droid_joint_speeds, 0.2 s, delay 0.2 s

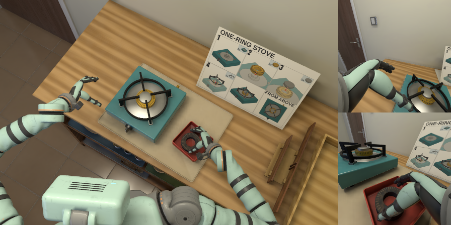R joints -44 55 23 134 -128 34 -138, 307 -375 46, 29 58 -76, 90 -45 0, 79, tips 12 -7 104, 18 84 106, 4 84 105. L joints 88 44 -59 106 74 -62 115, 524 -77 273, -5 -71 -70, -99 10 -4, 81, tips 12 11 103, 18 -89 104, 3 -90 105. Torso joints 226. Base. Camera -35 -167 1340, 35 -11 -93, -31 -95 0

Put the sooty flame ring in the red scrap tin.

[-0.43, 0.12, 0.91, 0.12, 0.82, 0.19, -0.31, 0.01, 0.000, 0.000, 0.000, 0.000, 0.000, 0.000, 0.000, 0.000, 0.000, 0.00, 0.00, 0.00, 0.00, 0.00, 0.00, 0.00, 0.00, 0.000, 0.000, 0.000, 0.000, 0.000, 0.000, 0.000, 0.000, 0.000, 0.000, 0.000, 0.000, 0.00]
